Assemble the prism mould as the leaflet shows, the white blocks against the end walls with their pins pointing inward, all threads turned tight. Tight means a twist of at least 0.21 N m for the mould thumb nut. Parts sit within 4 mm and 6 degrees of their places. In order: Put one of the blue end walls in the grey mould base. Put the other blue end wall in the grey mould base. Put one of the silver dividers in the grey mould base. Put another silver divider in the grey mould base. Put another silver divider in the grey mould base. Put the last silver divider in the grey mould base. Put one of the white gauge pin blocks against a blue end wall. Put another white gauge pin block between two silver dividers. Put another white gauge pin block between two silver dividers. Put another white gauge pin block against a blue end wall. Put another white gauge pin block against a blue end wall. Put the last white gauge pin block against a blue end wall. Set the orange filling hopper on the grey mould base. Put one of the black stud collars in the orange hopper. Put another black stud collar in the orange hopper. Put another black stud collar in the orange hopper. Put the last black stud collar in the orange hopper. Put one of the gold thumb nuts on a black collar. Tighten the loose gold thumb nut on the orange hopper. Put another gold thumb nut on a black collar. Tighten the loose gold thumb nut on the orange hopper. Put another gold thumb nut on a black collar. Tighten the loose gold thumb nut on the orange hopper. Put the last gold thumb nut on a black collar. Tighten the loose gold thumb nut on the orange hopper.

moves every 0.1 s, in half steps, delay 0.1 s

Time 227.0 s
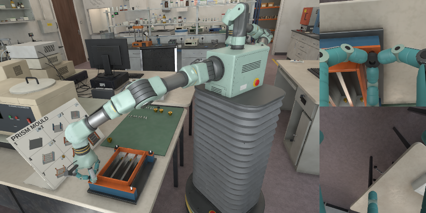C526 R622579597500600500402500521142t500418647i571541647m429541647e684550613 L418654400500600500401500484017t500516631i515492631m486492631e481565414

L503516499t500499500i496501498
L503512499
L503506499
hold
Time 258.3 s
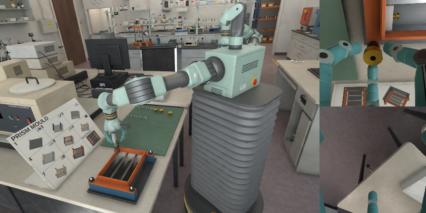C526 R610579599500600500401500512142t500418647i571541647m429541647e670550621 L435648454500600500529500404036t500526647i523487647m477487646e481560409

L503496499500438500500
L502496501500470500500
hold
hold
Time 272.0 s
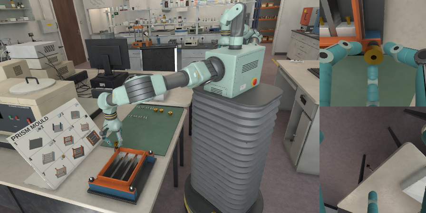C526 R610579599500600500401500512142t500418647i571541647m429541647e670550621 L435648454500600500405500469037t500527646i523487646m477487646e481559409

L502496501500354500500
L500498500500354500500e497512501
L501500498500354500500
L500500500500352500500
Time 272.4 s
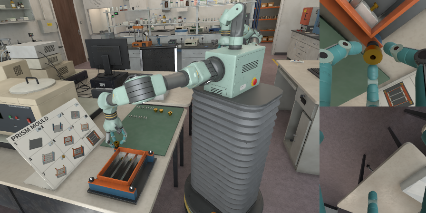C526 R610579599500600500401500512142t500418647i571541647m429541647e670550621 L435648454500600500464500407037t500527646i523487646m477487646e481559409

L503500499500356500500
L503500499500374500500
L503500499500398500500
L503498499500436500500
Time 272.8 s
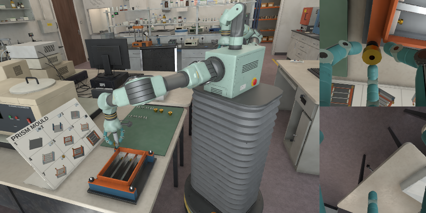C526 R610579599500600500401500512142t500418647i571541647m429541647e670550621 L435648454500600500547500412037t500527646i523487646m477487646e481560409

hold
hold
hold
hold
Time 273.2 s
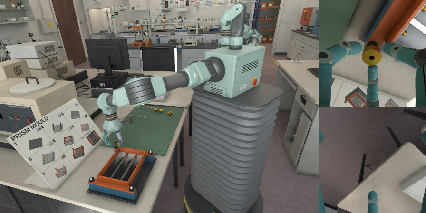C526 R610579599500600500401500512142t500418647i571541647m429541647e670550621 L435648454500600499570500428037t500527646i523487646m477487646e481561409

L503498499500496500500t500492500i493504500m507504500
L503498499500494500500t500497499i496502499m504502499
L502498501500498500500t500487495i483509492m517510492
L502498501502504501500t500477488i471516481m529516481
L501496498502510501500t500471483i464520472m535520472
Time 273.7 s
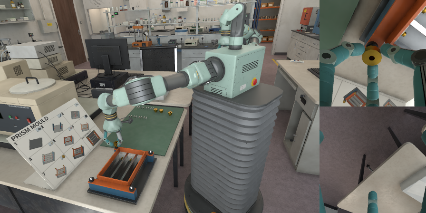C526 R610579599500600500401500512142t500418647i571541647m429541647e670550621 L435649454500600499571500430026t500521645i519490646m482490645e480561409

L501494498500518500500t500477488i470516479m530516479
L501494498500544500500t500477486i468517477m531518476
L501494498500574500500t500475484i466518473m534520473
L501494498502606501500
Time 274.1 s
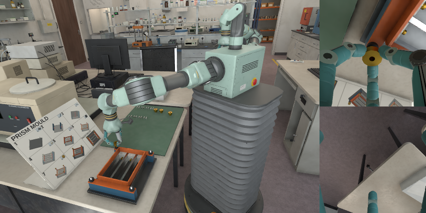C526 R610579599500600500401500512142t500418647i571541647m429541647e670550621 L435649454500600500563499422021t500518644i517491645m483491645e480561409

L503494499502628501500i466518474m534519473
L503494499501642503500e501502498
L503494499499646502500
L503494499499648502500
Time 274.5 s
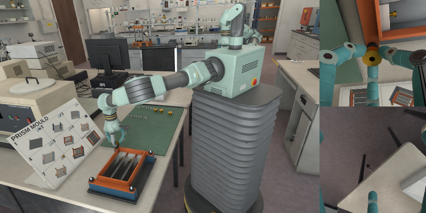C526 R610579599500600500401500512142t500418647i571541647m429541647e670550621 L435649454500600500497500400021t500518644i517491645m483490645e481560409

L504494500500648500500
L504494500500648500500
L504494500500646500500
L504494500500646500500
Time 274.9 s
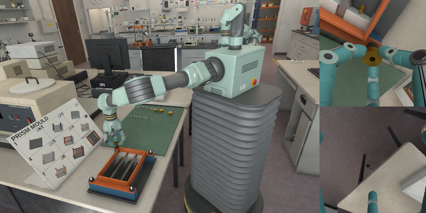C526 R610579599500600500401500512142t500418647i571541647m429541647e670550621 L435649454500600500420500439021t500518644i516491644m483491645e480560409

L505494498500648500500
L505494498500648500500e501502498
L505494498500648500500
L505496498500648500500i467517475m536518472
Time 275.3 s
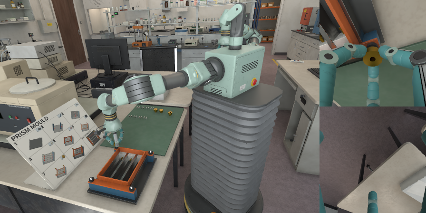C526 R610579599500600500401500512142t500418647i571541647m429541647e670550621 L435649454500600500403500523021t500518644i516491644m482492645e480559409

L505496498499648502500
L506494496499646502500
L506494496500646500500
L505496496500648500500
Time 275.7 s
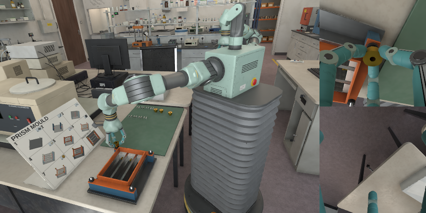C526 R610579599500600500401500512142t500418647i571541647m429541647e670550621 L434649454500600500457500590021t500518644i516491645m483491645e480559410

L505496496500648500500
L505494496500648500500e500500500
L503496495500646500500
L503496495500646500500
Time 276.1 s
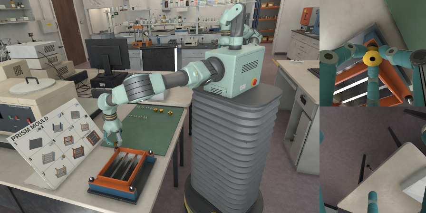C526 R610579599500600500401500512142t500418647i571541647m429541647e670550621 L435649454500600500543500590021t500518644i516491645m483491645e480558410

L503496495499644502500
L503496495499628502500
L502496496499602502500
L500496496500564500500
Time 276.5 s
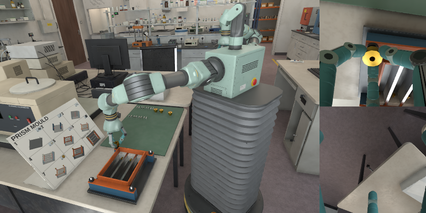C526 R610579599500600500401500512142t500418647i571541647m429541647e670550621 L435649454500600500596500527021t500518644i517491645m483491645e480558410

hold
hold
hold
hold
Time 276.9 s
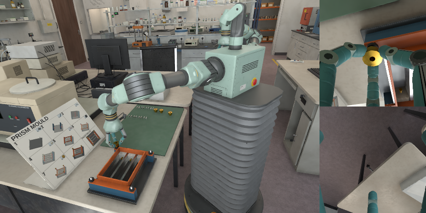C526 R610579599500600500401500512142t500418647i571541647m429541647e669550621 L435649454500600500600500499021t500518644i517491645m483491645e480557410

L500494496t500486493i481509489m520510488
L500492496t500499500i499500500m501500500
L500492496499496502500t500501500i501499500m499499500
L502492496500488500500t500502500i502499500m498499500
L502492496500460500500t500503499i502499499m497498499
L502492496500428500500t500503499i502499499m497498500e502508496
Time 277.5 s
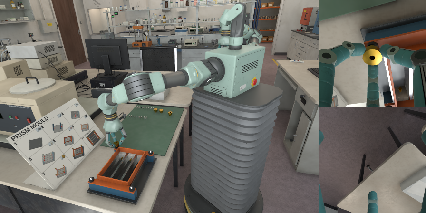C526 R610579599500600500401500512142t500418647i571541647m429541647e669550621 L435649454500600500600500501027t500521645i520490646m481490645e480557410

L503494499500392500500i501499499
L503494499500370500500t500501500i500499500
L503496499500358500500t500502501i502498501m498499501
L503496499500354500500t500503502i503497501m497498501
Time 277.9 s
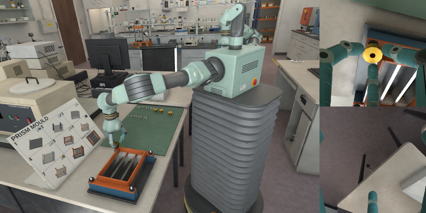C526 R610579599500600500401500512142t500418647i571541647m429541647e669550621 L435648454500600500585500553032t500524644i521489645m479488645e480558409

L503496499500352500500t500503502i503498501
L504496500500352500500t500503501i502498501
L504496500500352500500
L503498499500354500500m499499501
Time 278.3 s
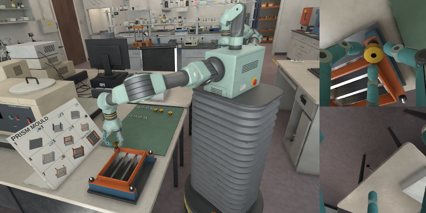C526 R610579599500600500401500512142t500418647i571541647m429541647e669550621 L435648454500600500512500599038t500527646i524486646m476487646e480558409

L503498499500352500500e497512501
L502498501500352500500
L504498502500352500500
L503498499500352500500
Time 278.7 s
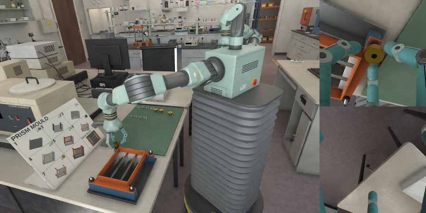C526 R610579599500600500401500512142t500418647i571541647m429541647e669550621 L435648454500600500431500572041t500528646i524486646m475486647e481559409

L503496499500352500500t500501501
L502496501500352500500
L502496501500352500500
L502498501500352500500
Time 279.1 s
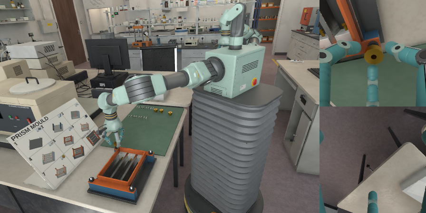C526 R610579599500600500401500512142t500418647i571541647m429541647e669550621 L435648454500600500400500491041t500529647i524486646m475486647e481559409

L503498499500352500500e497512501
L503498499501352498500
L503498499501352498500
L503498499500352500500
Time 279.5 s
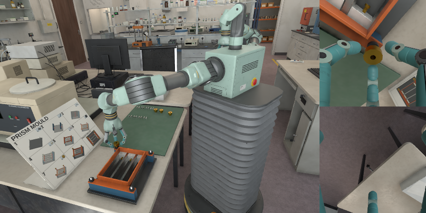C526 R610579599500600500401500512142t500418647i571541647m429541647e669550621 L435648454500600500444500417041t500529647i524486646m475486647e481560409

L502500501500354500500
L502500501500356500500
L502500501500374500500
L503500499500398500500
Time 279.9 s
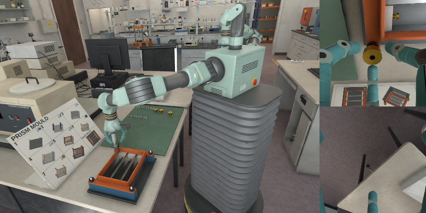C526 R610579599500600500401500512142t500418647i571541647m429541647e669550621 L435648454500600500529500404041t500529647i524486646m475486647e481560409

L503500499500436500500
Lt500500499
hold
hold
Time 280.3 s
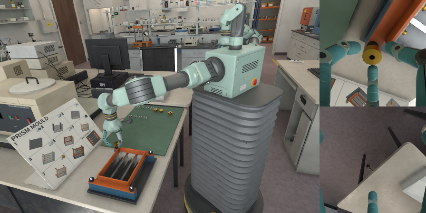C526 R610579599500600500401500512142t500418647i571541647m429541647e669550621 L435648454500600500569500428041t500529647i524486646m475486647e481560409

hold
L503498499500496500500t500497501i497502500m504502500
L503498499500494500500t500490501i490506500m510506500
L503498499500498500500t500489501
L502498501502504501500t500496499i495503498m506503498
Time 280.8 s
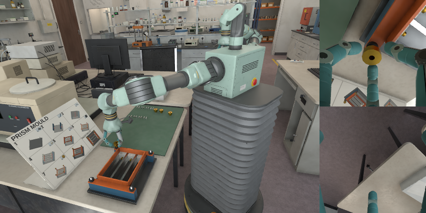C526 R610579599500600500401500512142t500418647i571541647m429541647e669550621 L435648454500600500571499430035t500526647i522487647m478487647e481560409

L500500500502510501500t500496497i492504496m508505495
L501498498500518500500t500492496i488507495m513507494
L503498499500542500500t500490497i487507495m513506495
L503496499499570502500t500490497i487507495m514506495
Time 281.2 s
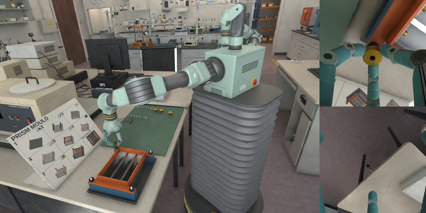C526 R610579599500600500401500512142t500418647i571541647m429541647e669550621 L435649454500600500568500426024t500520646i518490646m482491646e480560409

L503498499499600502500i486508494m515507494e497506501
L503498499500620500500t500489496i485509493m517508493
L503498499500632500500t500489495i484510492m518508491
L503498499500638500500t500487494i484510491m520508490
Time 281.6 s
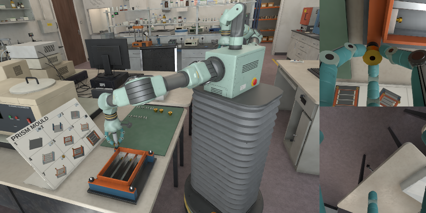C526 R610579599500600500401500512142t500418647i571541647m429541647e670550621 L435649454500600500522500402023t500519646i517490647m482491647e481561409

L503498499500640500500i483510491m521509490
L503498499500640500500t500486494i482511490m522510489
L504498500500638500500t500485493i481511489m523510488
L504498500500638500500t500484492i480512488m524511487
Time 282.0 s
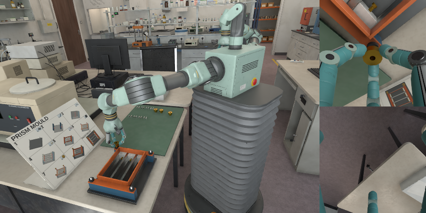C526 R610579599500600500401500512142t500418647i571541647m429541647e670550621 L435649454500600500442500418022t500519646i517491647m482491647e480560409

L504500500500638500500i479512487m525511486
L505500498500638500500t500482491i478512486m525511485e501504498
L505498498500640500500i477513486m526512485
L505498498500640500500t500481490i476513485m527512483
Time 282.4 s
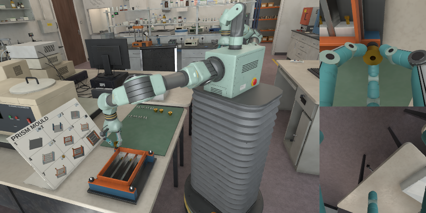C526 R610579599500600500401500512142t500418647i571541647m429541647e670550621 L435649454500600500401500487022t500519646i517491646m482491647e480559409

L505498498500640500500t500480490i475513485m528513483
L505500498500638500500t500479489i474513484m529513482
L505500498500638500500
L504500497500638500500
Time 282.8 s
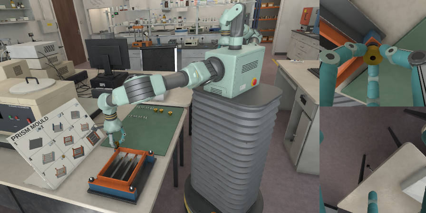C526 R610579599500600500401500512142t500418647i571541647m429541647e670550621 L435649454500600500425500566022t500519646i517492646m483492647e480559409

L504500497500638500500
L505500496500636500500
L505500496500620500500
L505500496500600500500e501504498
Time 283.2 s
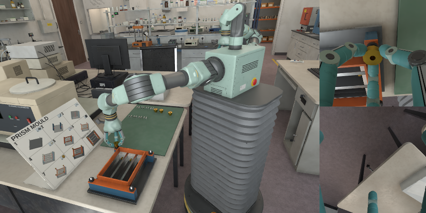C526 R610579599500600500401500512142t500418647i571541647m429541647e670550621 L435649454500600500497500600022t500519646i517492646m483491647e480558410

L505500496500576500500
L505500496500562500500
L505500496500552500500
L505500496500548500500
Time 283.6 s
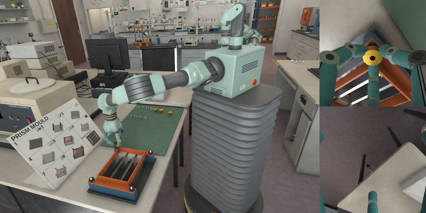C526 R610579599500600500401500512142t500418647i571541647m429541647e670550621 L435649454500600500548500588022t500519646i516490646m482492647e480559410

L505500496497532501500
L503500495497518501500i476518484m530510482
Li476520483m530508483
Li477520484m529506484
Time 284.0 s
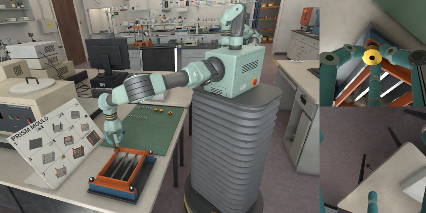C526 R610579599500600500401500512142t500418647i571541647m429541647e670550621 L435649454500600500566500575021t500519646i515488646m482495646e480558410

Lt500480490
L502500496500502500500t500481490i478520484m529505484
L502500496500520500500
L502500496500540500500i479521484m529504485
L502500496500556500500
